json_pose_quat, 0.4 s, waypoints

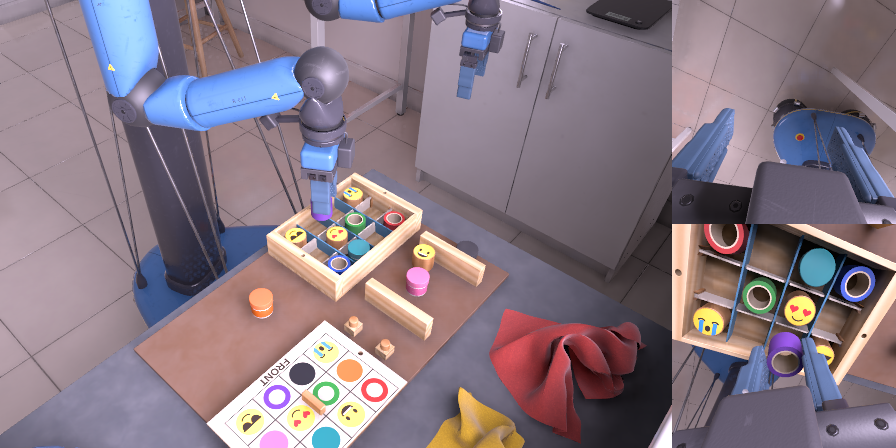R 371 -174 859, 1 0 -100, 24 -97 0, 35. L 480 300 856, 0 0 -100, 0 -100 0, 94. Base. Camera 702 -820 1490, -31 65 -69, 90 43 0
{"right": {"position": [0.371, -0.174, 0.859], "rotation": [0.000, -0.993, -0.119, -0.003], "gripper": 0.035}, "left": {"position": [0.480, 0.300, 0.856], "rotation": [0.000, 1.000, 0.000, 0.000], "gripper": 0.094}, "base": [0.000, 0.000, 0.000]}

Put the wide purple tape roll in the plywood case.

{"right": {"position": [0.360, -0.176, 0.855], "rotation": [0.001, -0.993, -0.120, 0.001], "gripper": 0.033}, "left": {"position": [0.481, 0.300, 0.855]}, "base": [0.000, 0.000, 0.001]}
